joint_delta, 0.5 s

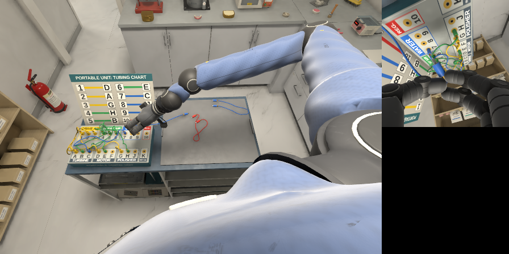R joints 67 49 -97 127 -25 -28 11, 618 17 224, 34 65 -68, -69 66 29, 0, tips 0 -9 159, 15 8 160, -15 4 160. Torso joints 925. Base. Head -25 58. Camera 119 -37 905, 47 -22 -85, -43 -90 0

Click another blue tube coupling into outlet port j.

R363432473445721418291500t500503498i500498499m500497499 B500500500 E501500
